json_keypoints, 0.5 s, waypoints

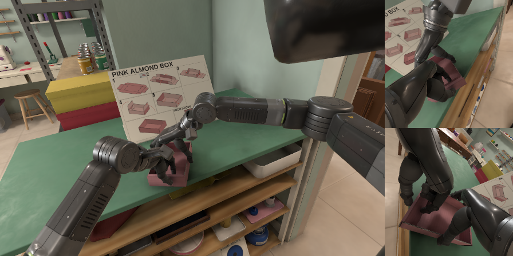R 618 -77 883, 6 6 -100, 69 72 9, 96, tips 11 -19 118, 22 109 123, 5 106 125, -12 115 117, -27 99 105. L 543 -41 884, -10 -23 -97, -72 69 -9, 10, tips 15 -29 124, 16 -64 125, 7 -44 69, -10 -41 61, -22 -40 55. Camera 117 113 1319, 74 -42 -52, -53 -85 -7
{"right": {"points": [611.1, -84.4, 1002.2, 578.5, -118.5, 877.5, 658.3, -34.9, 887.8], "thumb": [10.7, -19.5, 118.4], "index": [21.6, 109.5, 122.7], "middle": [5.5, 105.9, 125.0], "ring": [-12.5, 114.7, 117.2], "little": [-27.4, 99.2, 105.0]}, "left": {"points": [554.3, -12.9, 1000.5, 532.1, -30.5, 883.0, 553.5, -51.0, 885.8], "thumb": [15.2, -29.0, 124.2], "index": [15.7, -64.0, 125.3], "middle": [6.5, -43.6, 69.3], "ring": [-9.9, -41.0, 61.1], "little": [-21.5, -40.0, 55.3]}}

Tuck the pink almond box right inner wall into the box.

{"right": {"points": [610.4, -82.5, 998.5, 577.3, -118.0, 874.6, 655.8, -34.4, 883.1], "thumb": [11.1, -16.8, 118.6], "index": [22.6, 105.6, 124.0], "middle": [5.1, 103.6, 125.2], "ring": [-12.3, 114.6, 117.2], "little": [-27.9, 100.3, 104.6]}, "left": {"points": [571.3, -31.7, 985.8, 532.8, -34.6, 871.8, 547.3, -48.1, 869.0], "thumb": [16.9, -43.3, 119.9], "index": [16.9, -52.4, 121.2], "middle": [6.5, -43.6, 68.8], "ring": [-9.8, -40.9, 60.5], "little": [-20.6, -40.4, 55.3]}}
